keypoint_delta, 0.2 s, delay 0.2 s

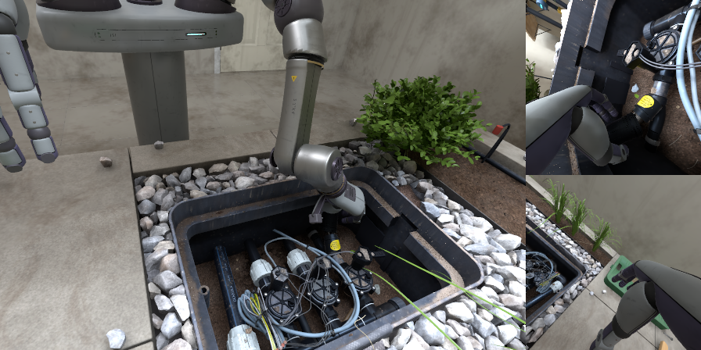R -208 151 245, 0 100 0, 50 0 -86, 106, tips 16 -12 136, 28 115 137, 5 116 138, -18 116 134. L 243 522 505, -7 89 46, -99 -10 4, 55, tips 17 -16 137, 26 -87 138, 5 -87 138, -15 -88 134. Camera 967, 7 63 77, 99 -11 0

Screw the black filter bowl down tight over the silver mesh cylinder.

L499502503496499499505500499t500500500i500499500m500501500r500501500
